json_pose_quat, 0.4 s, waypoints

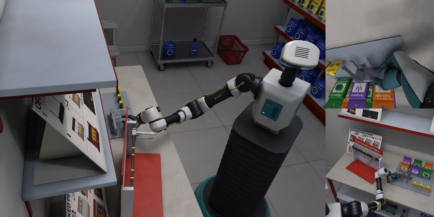R 452 -661 68, 7 -98 -16, 17 17 -97, 6, tips 15 31 125, 16 62 125, 7 43 75, -10 41 66, -22 39 59. Base. Camera 1374 185 1226, -64 -41 -65, -61 79 10
{"arm": {"position": [0.452, -0.661, 0.068], "rotation": [0.081, 0.042, 0.760, -0.643], "gripper": 0.006, "thumb": [0.015, 0.031, 0.125], "index": [0.016, 0.062, 0.125], "middle": [0.007, 0.043, 0.075], "ring": [-0.010, 0.041, 0.066], "little": [-0.022, 0.039, 0.059]}, "base": [0.000, 0.000, 0.000]}

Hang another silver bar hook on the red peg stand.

{"arm": {"position": [0.460, -0.699, 0.064], "rotation": [0.091, 0.043, 0.753, -0.650], "thumb": [0.015, 0.032, 0.125], "index": [0.015, 0.063, 0.125], "middle": [0.006, 0.043, 0.075], "ring": [-0.010, 0.041, 0.065], "little": [-0.021, 0.039, 0.059]}}
